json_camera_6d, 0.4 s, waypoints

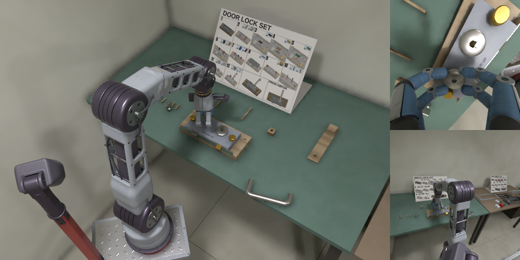R 41 -40 1408, 8 62 78, -12 79 -61, 22, tips 19 -20 129, 18 19 130, -18 18 130, -18 -21 131. Base. Camera 1143, -10 -63 -77
{"arm": {"position": [0.041, -0.040, 1.408], "rotation": [0.989, 0.041, -0.139, -0.118, 0.786, -0.606], "gripper": 0.022, "thumb": [0.019, -0.020, 0.129], "index": [0.018, 0.019, 0.130], "middle": [-0.018, 0.018, 0.130], "ring": [-0.018, -0.021, 0.131]}, "base": [0.000, 0.000, 0.000]}

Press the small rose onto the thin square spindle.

{"arm": {"position": [0.041, -0.037, 1.411], "rotation": [0.990, 0.048, -0.130, -0.119, 0.782, -0.611], "gripper": 0.007, "thumb": [0.018, -0.015, 0.127], "index": [0.018, 0.005, 0.123], "middle": [-0.018, 0.006, 0.124], "ring": [-0.018, -0.004, 0.123]}, "base": [0.000, 0.000, 0.000]}
